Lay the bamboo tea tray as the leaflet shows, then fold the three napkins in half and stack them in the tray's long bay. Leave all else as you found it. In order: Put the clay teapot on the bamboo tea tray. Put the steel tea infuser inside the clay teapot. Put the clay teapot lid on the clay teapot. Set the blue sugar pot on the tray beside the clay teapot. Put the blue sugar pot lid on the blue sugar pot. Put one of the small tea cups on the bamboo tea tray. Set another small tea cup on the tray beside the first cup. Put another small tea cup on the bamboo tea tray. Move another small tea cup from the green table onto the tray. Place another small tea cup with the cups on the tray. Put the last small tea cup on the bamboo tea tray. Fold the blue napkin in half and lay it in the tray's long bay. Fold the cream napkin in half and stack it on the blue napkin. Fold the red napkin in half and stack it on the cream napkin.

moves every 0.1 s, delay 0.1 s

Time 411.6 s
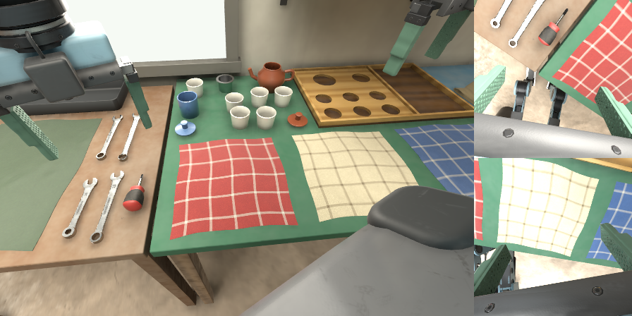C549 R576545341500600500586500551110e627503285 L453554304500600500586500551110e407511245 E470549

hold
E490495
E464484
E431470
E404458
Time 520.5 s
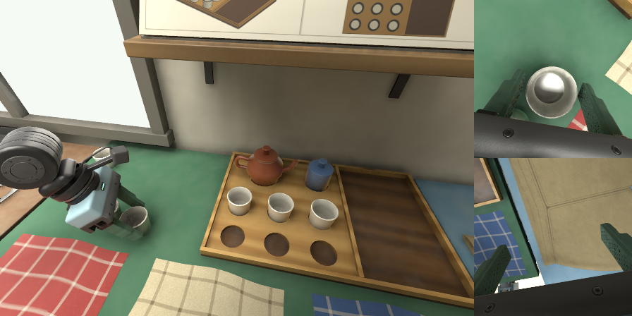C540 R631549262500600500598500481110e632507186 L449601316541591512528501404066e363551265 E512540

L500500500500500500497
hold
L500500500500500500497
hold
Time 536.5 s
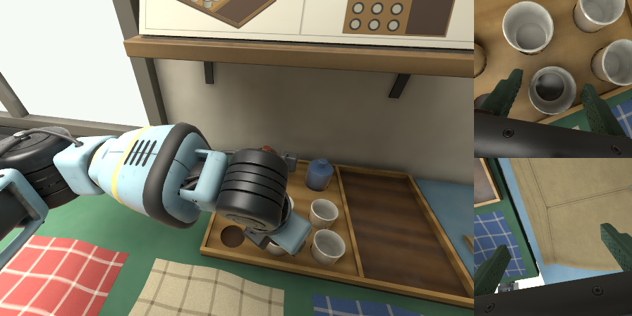C540 R631549262500600500598500481110e632507186 L520594307529591531572500431072e430553308 E512540

L467489511e465492496
L458495518500499500500e455495492
L454498523e450498488
L453500525500499500500
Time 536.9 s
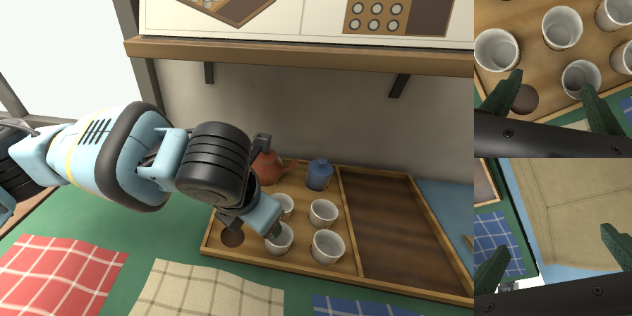C540 R631549262500600500598500481110e633507186 L506590313529591531573500432072e412551305 E512540

L453500527500498500500
L453500528500498500500
L454501528500498500500
L453501528500498500500e462497477
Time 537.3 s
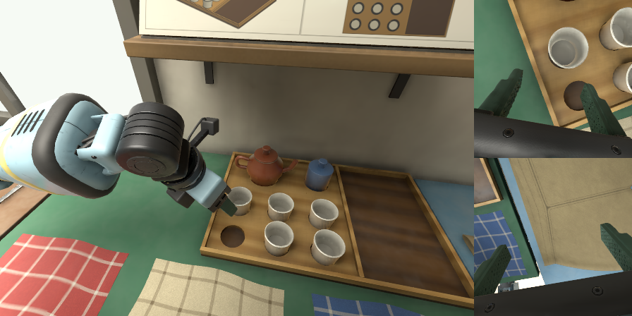C540 R631549262500600500598500481110e633507186 L488590323529590532574500433072e397552298 E512540

L453500528500498500503e467495477
L454499528500498500500
L454500528500498500500
L454501527500498501500
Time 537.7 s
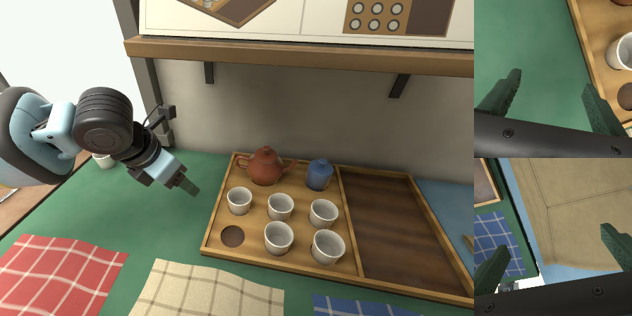C540 R631549262500600500598500481110e633507186 L465590336528591532576500435075e380551286 E512540

L453501528500498501500
L453500528501498500500
L453500527501498500500
L453500527500498500500e490495489
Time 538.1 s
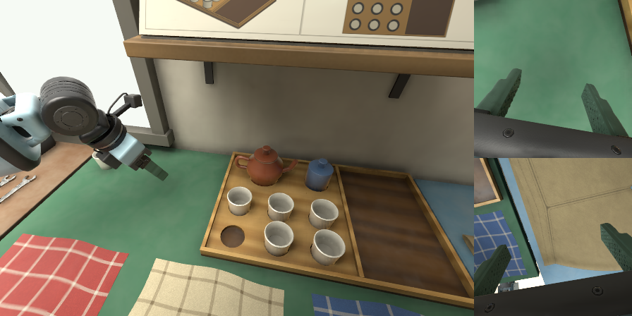C540 R631549262500600500598500481110e632507186 L447590346527591533578500437075e374551280 E512540

L453500528500498500500
L454500528500498500500
L454501527500498501500
L455502527
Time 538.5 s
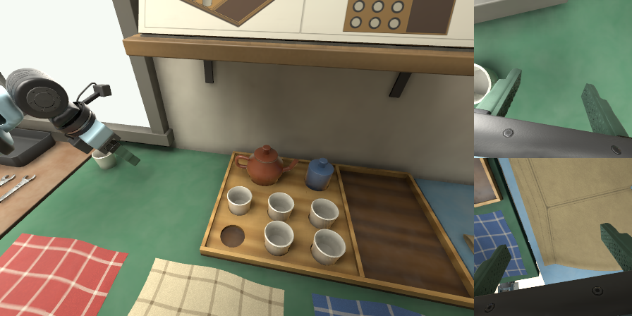C540 R631549262500600500598500481110e632507186 L424590359526591533579499439075e370549276 E512540

L460504524501499500500
L468508519
L477513513
L489518507
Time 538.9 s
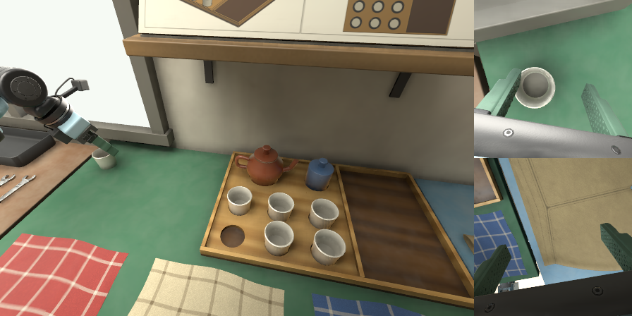C540 R631549262500600500598500481110e632507186 L410592367526591534580500440075e371550277 E512540

L496519503500499501500e500501499
L499516500e500501500
L500510500
hold
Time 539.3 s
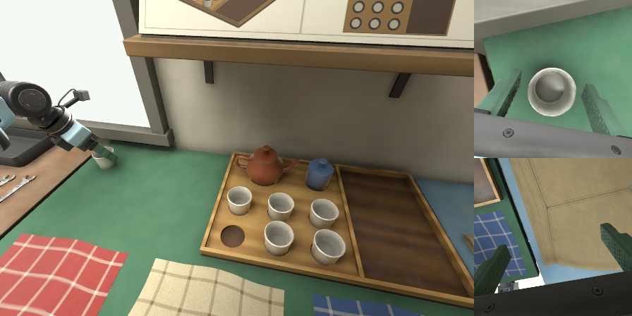C540 R631549262500600500598500481110e632507186 L407600369525591534580500440075e371552277 E512540

hold
L500500500
hold
L500500500500500500497
hold
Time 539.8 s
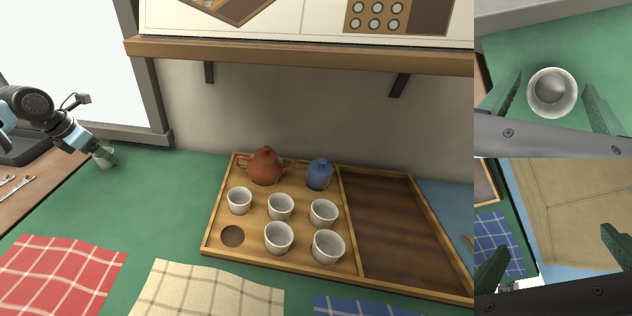C540 R631549262500600500598500481110e632507186 L407601369525591534580500440074e371552277 E512540

hold
L500500500500500500497
hold
L500500500500500500497
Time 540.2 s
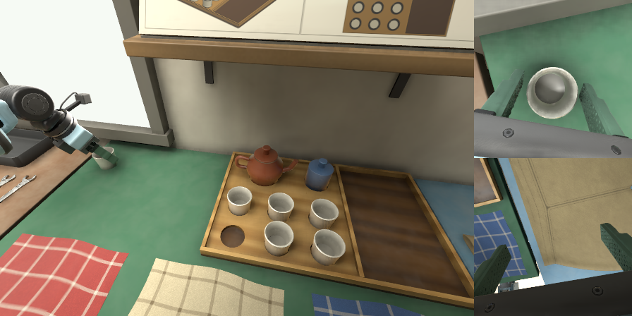C540 R631549262500600500598500481110e632507186 L407601369525591534580500440069e371552277 E512540

hold
L500500500500500500497
hold
L500500500500500500497
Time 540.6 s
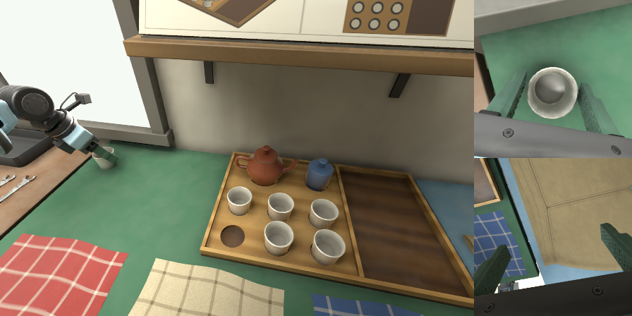C540 R631549262500600500598500481110e632507186 L407601369525591534580500440063e371552277 E512540

hold
L500500500500500500497
hold
L500500500500500500497
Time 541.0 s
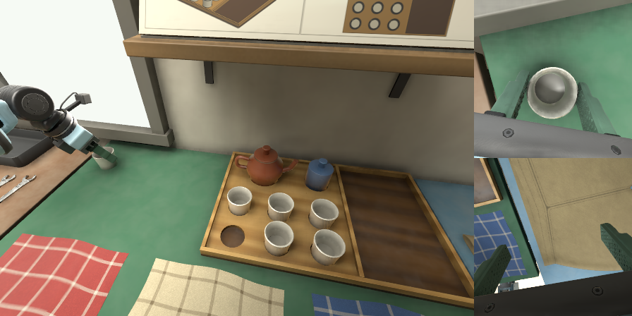C540 R631549262500600500598500481110e632507186 L407601369525591534580500440057e371552277 E512540

hold
L500500500500500500497
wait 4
L500496500
L501491499
L504485498
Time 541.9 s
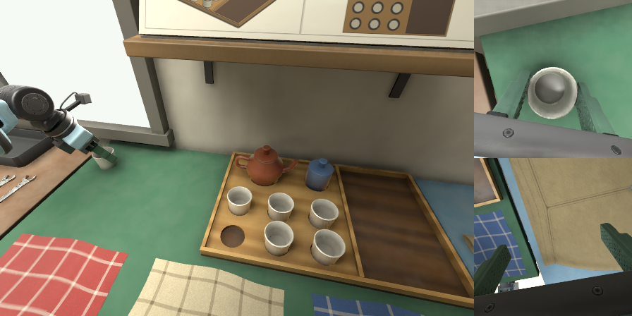C540 R631549262500600500598500481110e632507186 L407600369525591534580500440054e371552277 E512540

L507481495
L514484488
L521489481
L529494475500501500500
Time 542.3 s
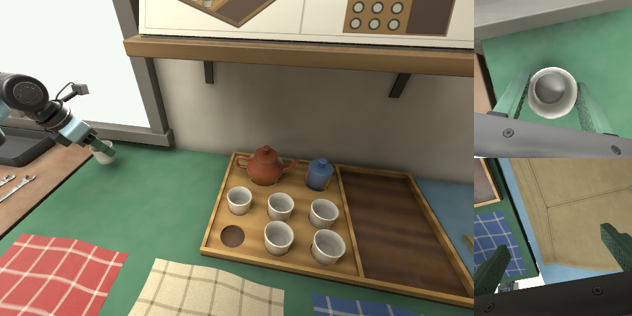C540 R631549262500600500598500481110e632507186 L410593367525591534580500441054e370551276 E512540

L535497471500502499500
L539499469500503499500
L540500468499503500500e499497499
L540501467499502500500e500498500
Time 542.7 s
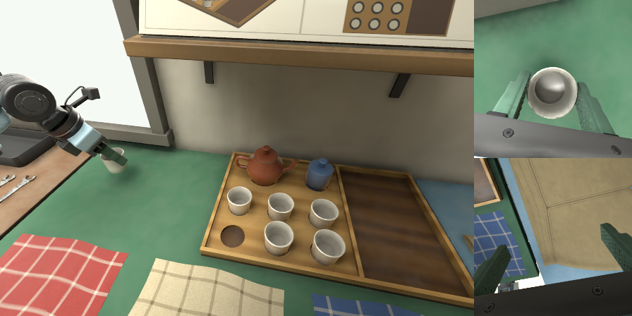C540 R631549262500600500598500481110e632507186 L424592355526590534579501439054e368550273 E512540

L540500468500502500500e502499503
L541500468500503500500
L541500468499503500500
L540500468499503499500
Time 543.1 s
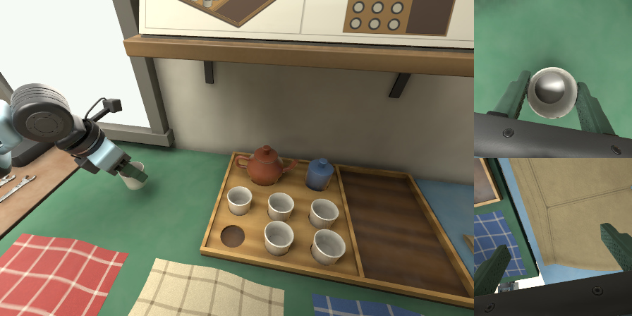C540 R631549262500600500598500481110e632507186 L442592342526591533577501436054e369550274 E512540

L540501468
L540500468500502500500
L541500468500503500500e518500520
L541500469499503500500
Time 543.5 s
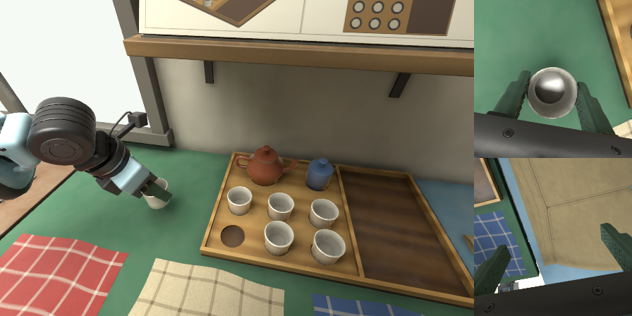C540 R631549262500600500598500481110e632507186 L462592326528590532575501433054e376551283 E512540

L541500471499502500500
L543500476500502500500
L545500483
L545501488e542501527
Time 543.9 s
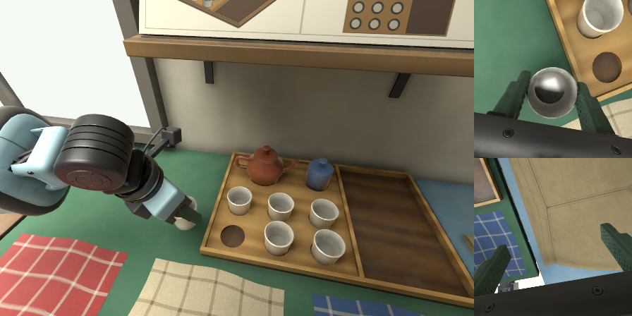C540 R631549262500600500598499481110e632507186 L480592315529591531573501431054e391553295 E512540

L541503491e541500522
L534505493e534502517
L524507494
L514506497
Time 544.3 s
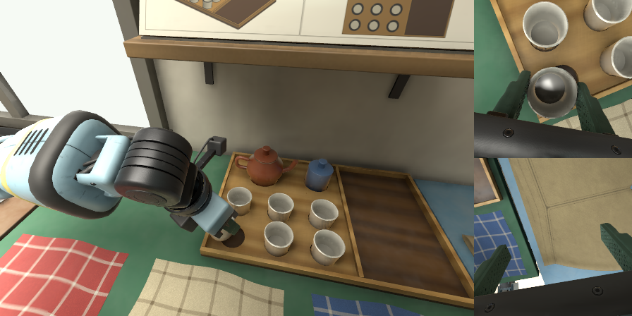C540 R631549262500600500598500481110e632507186 L496593312529591531572500431054e406554302 E512540

L507505499
hold
hold
hold
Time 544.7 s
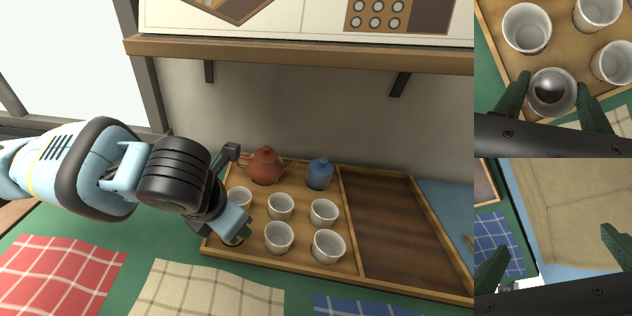C540 R631548262500600500598500481110e632507186 L499595311529591531573500431054e408554303 E512540

L500501500
L501503500
L500506500
L500507500
L500506500
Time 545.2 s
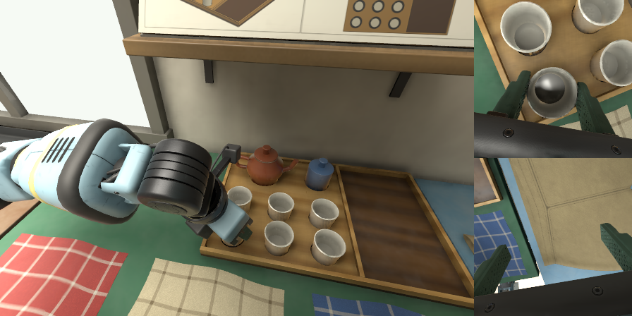C540 R631549262500600500598500481110e632507186 L499597311529591531572500431054e407556303 E512540

L500503500
L500501500
hold
hold
L500500500500500500517
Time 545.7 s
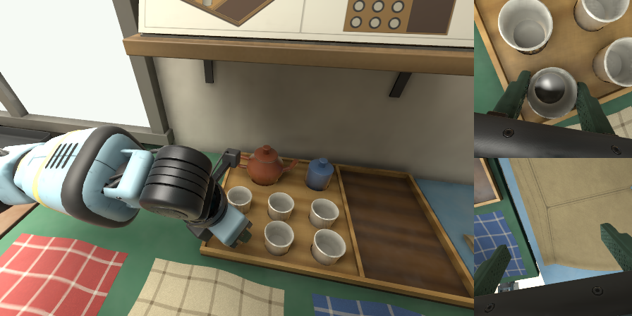C540 R631549262500600500598500481110e632507186 L499598311529591531572500431054e407556303 E512540

hold
hold
hold
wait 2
L500497500
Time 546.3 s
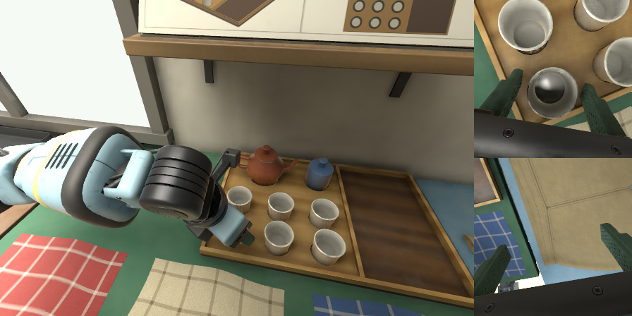C540 R631549262500600500598500481110e632507186 L499598311529591531572500431071e407556303 E512540

L499492500
L497485500
L493480500
L483480502
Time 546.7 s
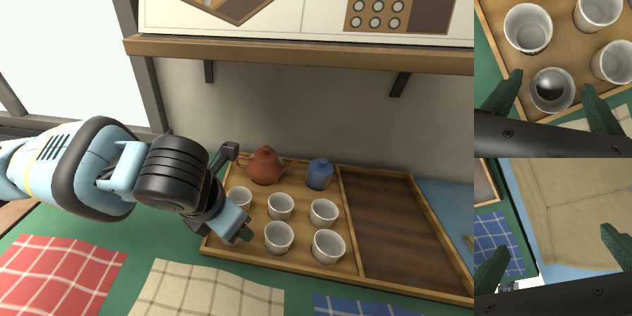C540 R631549262500600500598500481110e632507186 L498594311529590531572500431071e407555303 E512540

L472481504499501500500
L461485504498502501500
L455487504498504503503e458488477
L453488504497506504500
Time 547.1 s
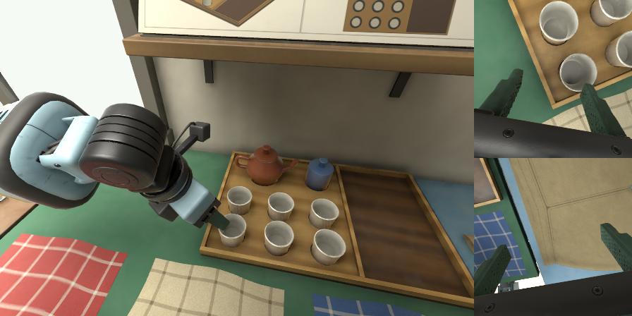C540 R631549262500600500598500481110e632507186 L485586312529591529571500429071e396551298 E512540

L452489503497507505504
L451490503496507505500
L452489503496507505500
L454489503496507504500
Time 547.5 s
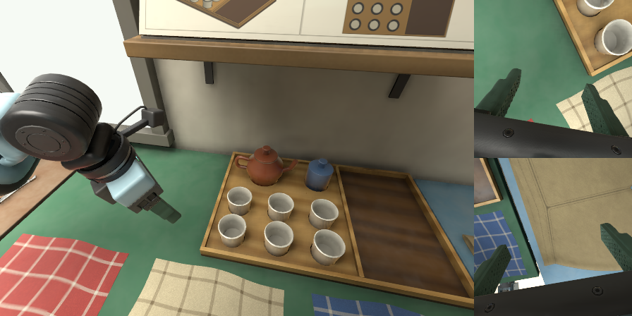C540 R631549262500600500598500481110e633507186 L462581314525595520562501422075e376547283 E512540

L458490503497507504500
L468493502498505504500
L479495501498503503500
L490498501
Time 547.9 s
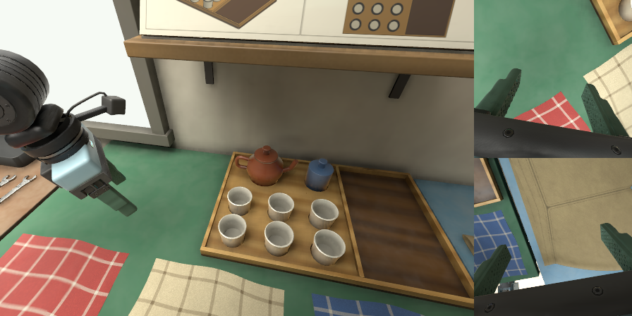C540 R631549262500600500598500481110e633507186 L448578314522596515556500417075e369545275 E512540

hold
hold
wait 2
B499500500
B493496496
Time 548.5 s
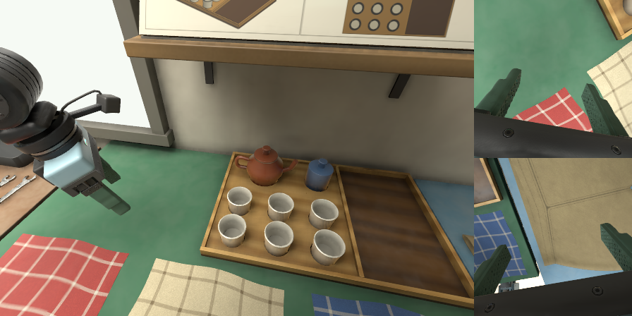C540 R631549262500600500598500481110e632507186 L447578314521597514556500417075e369545274 E512540

L500499500 B482491488
B469484479
B458479473
B450475468
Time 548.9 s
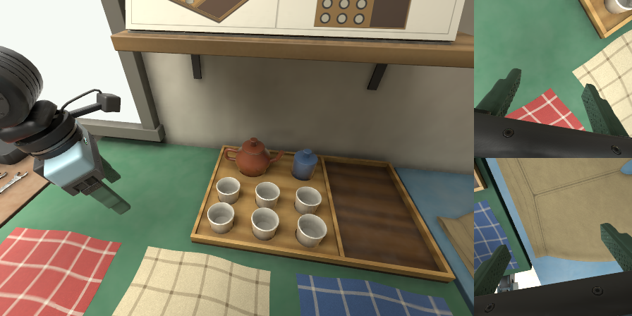C540 R631549262500600500598499481110e632507186 L447578314522597514555500417075e369545274 E512540

B446473465
B445472464
B447473466
B453477469
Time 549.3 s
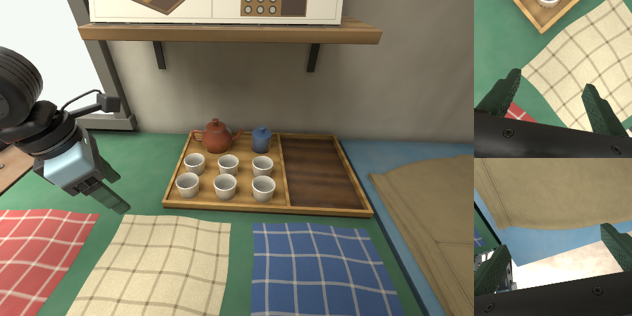C540 R631549262500600500598500481110e632507186 L447577315521597514556500417075e368545275 E512540

L499501501500501500500 B463481475
B474487483
B487493491
hold
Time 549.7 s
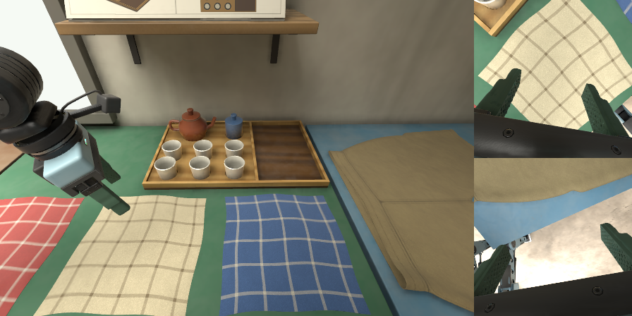C540 R631549262500600500598500481110e632507187 L447577315521597515555501416075e368545275 E511540

hold
hold
hold
hold
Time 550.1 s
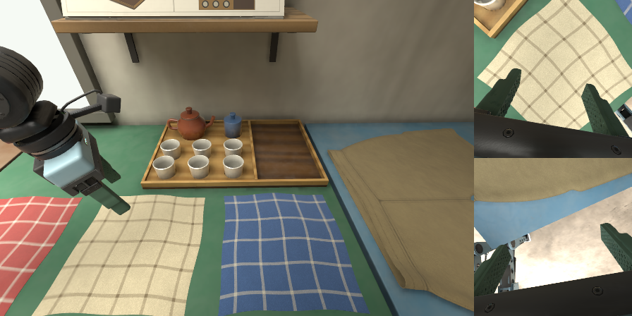C540 R631549262500600500598500481110e632507186 L447578315522597514555500416075e369545274 E512540

hold
hold
E497502
E481511
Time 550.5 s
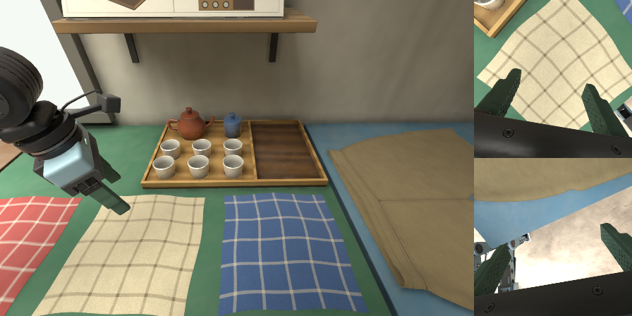C540 R631549262500600500598500481110e633507186 L446578314522597514555500416075e369545274 E511540

E456525
E438535
E439534
E459523
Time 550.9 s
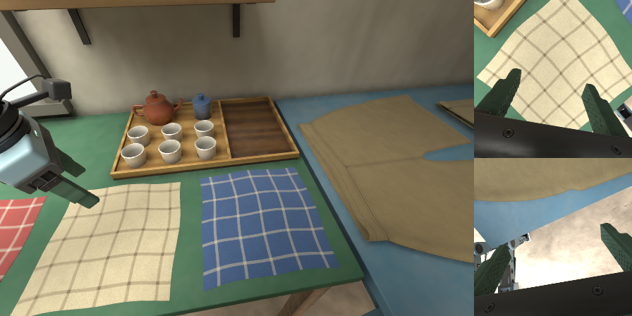C547 R622547290500600500600500502110e638504216 L430575302518597518571500430075e362543247 E499547

hold
hold
hold
hold
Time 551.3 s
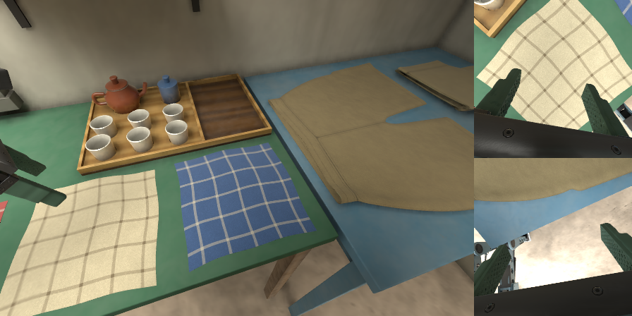C549 R617546298500600500600500509110e639504226 L425574298517597520576500435075e361542237 E495549

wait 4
R502502500501501501500
R503504500501503503500
R504506501502504504500
R504507502502505505500
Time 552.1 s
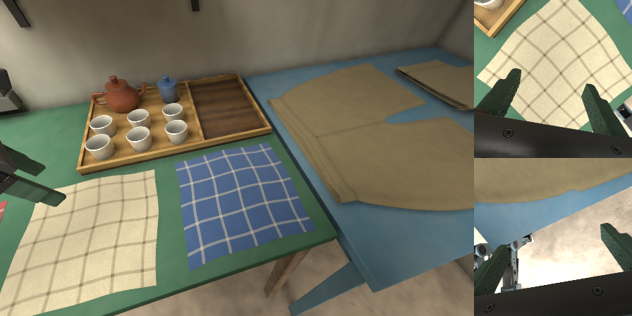C549 R618547299497600502600503505110e641507225 L425574298517597520576500435075e361542237 E495549

R504509502502505506500e509520498
R503512503503506507500e510525499
R502514505503506507500e510528500
R500516508503506508500e509530503
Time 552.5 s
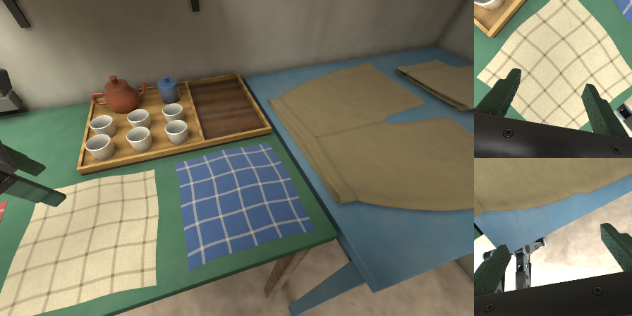C549 R619552300488599506599513497110e645517224 L425574298517597520576500435075e361542237 E495549

R496517510503506510500e508532505
R492518513502506510500e507535509
R487517515502505510500e505537514
R481517519502504510500e503537518
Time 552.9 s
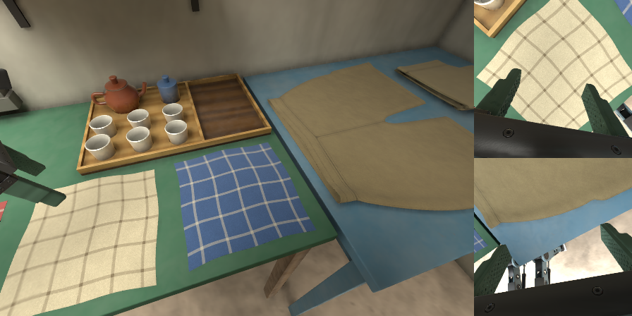C549 R616559305474596511596527489110e648531228 L425574298517597520576500435075e361542237 E495549

R475516522502503511500e499536523
R469517523500501510500e496535529 Le500499501
R462519524499498508500e492531535
R454516525499496507500e487528541
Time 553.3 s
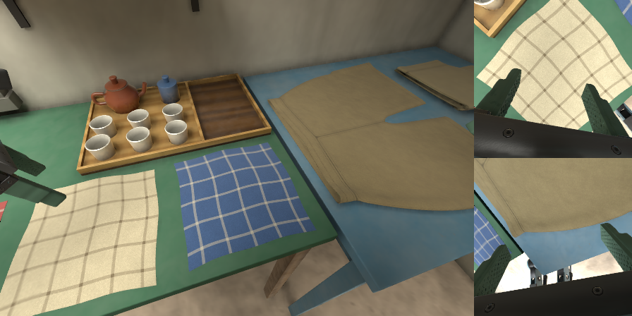C549 R606566314462591513591540488110e647543236 L425574298517597520576500435075e361542237 E495549

R448513524498494505500e484523542
R444509522498493503500e480515545
R441504521500493501500e476510546
R439500518500492499500e472504547
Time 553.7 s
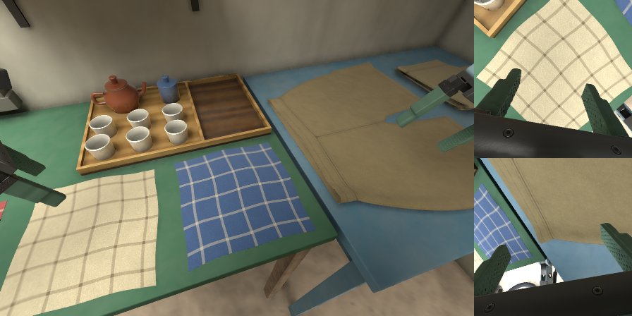C549 R583571324455589506589545495110e640553255 L425574298517597520576500435075e361542237 E495549

R438496515501491497500e469498546
R439493512502491495500e468491543
R442492508503491493500e467485539
R446490505504492491500e467480535
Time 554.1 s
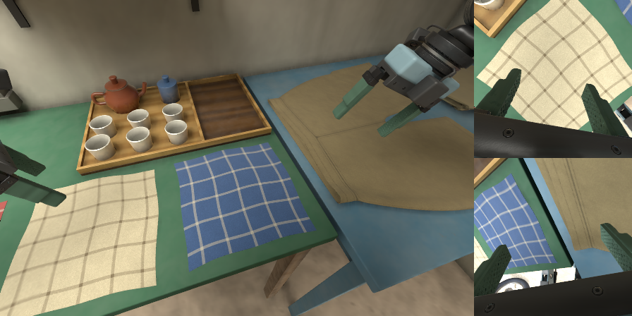C549 R557569330460592502591540507110e627552274 L425574298517597520576500435075e361542237 E495549

R449489503505493490500e466477531
R455490501506493490500e467476526
R460490499506494490500e469476521
R465491498506495491500e469475518
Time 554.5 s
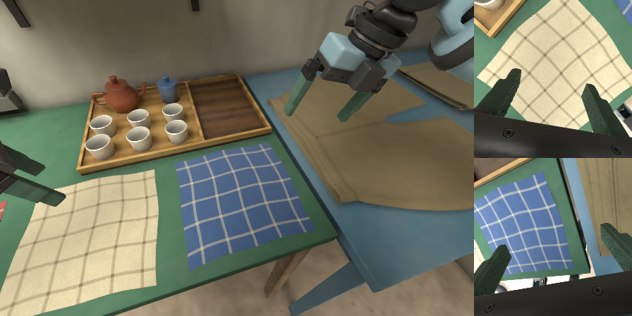C549 R534564331476597506595522521110e609540290 L425574298517597520576500435075e361542237 E495549

R469491498507496491500e473475513
R474492498507497491500e475477510
R479493498506497492500e479479508
R484495499505498494500e482483505
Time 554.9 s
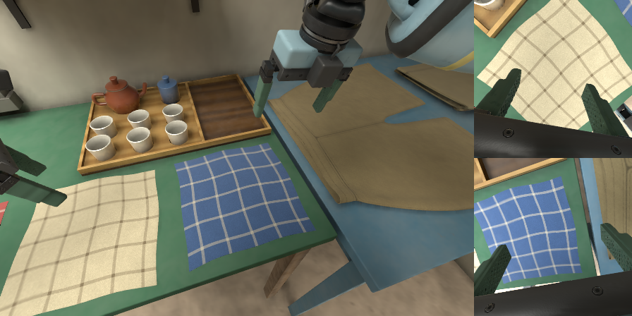C549 R523561330488598515596507527110e597531295 L425575298517597520576500435075e361542237 E495549

R487496499504499495500e486486503
R491496499503499496500
R495498499502499498500
R498499500
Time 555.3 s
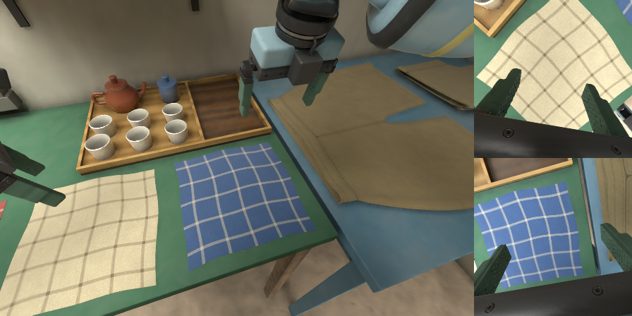C549 R519559330494598519596501529110e593526296 L425574298517597520576500435075e361542237 E495549

hold
hold
L501500500
R498502500 L505501499500498500500
R497504501500500500491 L511501498500495500497
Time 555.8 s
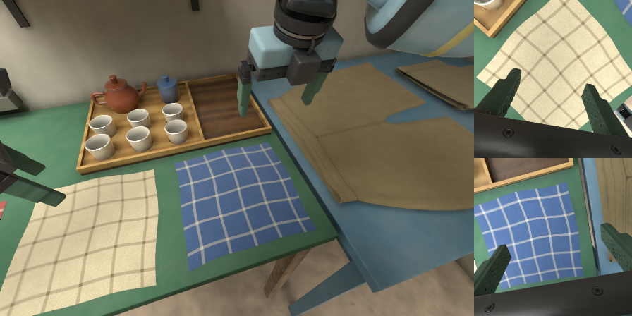C549 R518559330494598520596500529110e592526296 L426574297517597520577500436075e361542238 E495549

R494508502 L521503497499491500500
R492511503500500500487 L529504496499487500497
R491513504 L534504496499484500500
R491512504500500500492 L536504495499483500497
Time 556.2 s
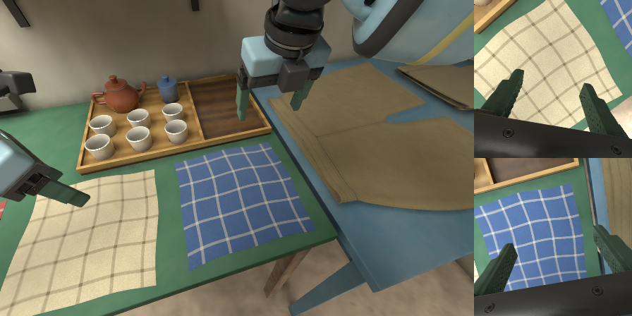C549 R515564331494598520596500529093e590528298 L437576296513597522587500451069e366542248 E495549

R490512503 L538505495499484500500
R490513503500500500493 L537505495499484500497e527495537
R490514504 L537505494499483500500
R490513504501500500492 L537504494499483500497
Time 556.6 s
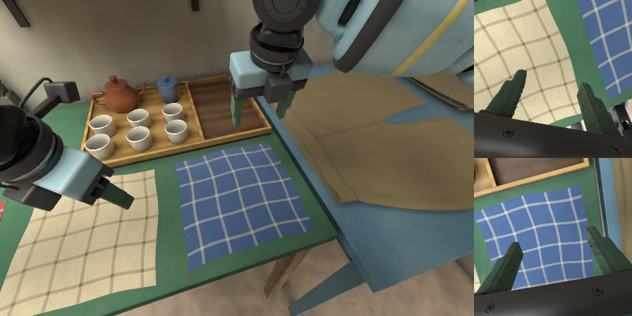C549 R511569332494598519596500529078e586530299 L453578294507597523596500474063e377541264 E495549

R490513503 L537505494498483500500
R489513503500500500493 L537505495498483500497
R490513503 L537505495499483500500
R490513504500500500492 L537505494499483500497e542493527
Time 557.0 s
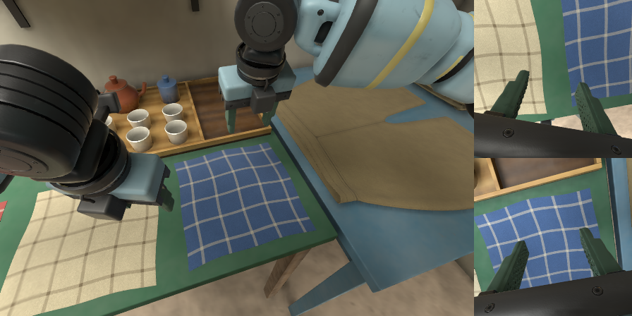C549 R507574334494598520596500529063e583533300 L467580292501598522600500495057e389541275 E495549

R490513504 L537504494499483500500e540483522
R490514503500500500495 L536505494499484500497e541484519
R490514503 L535506496500486500500e540491516
R490516503 L534509497499488500497
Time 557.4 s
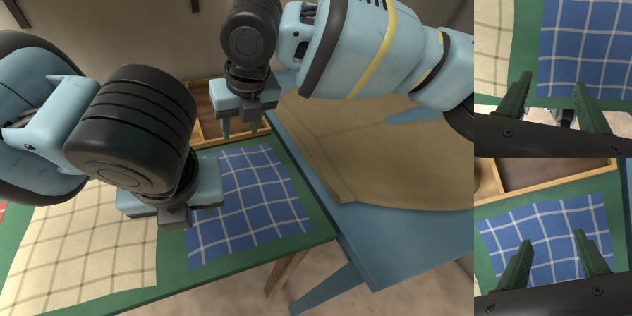C549 R502582335494598519596500529050e578537302 L485583290495598521598500522051e412535287 E495549

R491516504 L531513500499493499500
R491520503500500500496 L528518502500497499500
R491519503 L527519504
R492519503 L526519504
